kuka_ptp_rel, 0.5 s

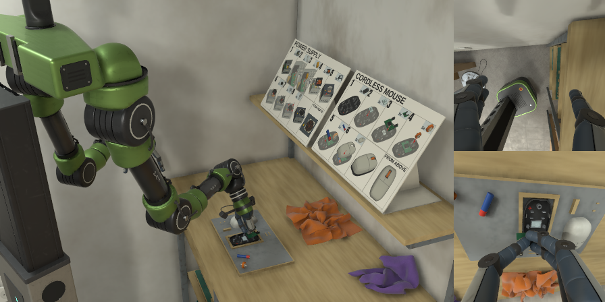R joints -19 17 73 -34 -99 -54, 579 -121 923, 24 5 -97, 26 96 11, 0, tips 0 -8 145, 12 3 145, -12 8 147. L joints 28 9 96 30 -87 121, 507 401 993, -9 6 -99, 83 -55 -10, 126, tips 0 75 145, 12 -74 147, -12 -74 147. Torso joints 794. Camera -437 -1147 1972, 60 66 -46, 73 -68 -3

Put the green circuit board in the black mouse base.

R: PTP_REL {A1 -0.13, A2 6.82, A3 -12.01, A4 2.54, A5 -2.36, A6 0.26}
L: PTP_REL {A1 0.07, A2 -0.17, A3 0.30, A4 0.05, A5 -0.10, A6 -0.02}
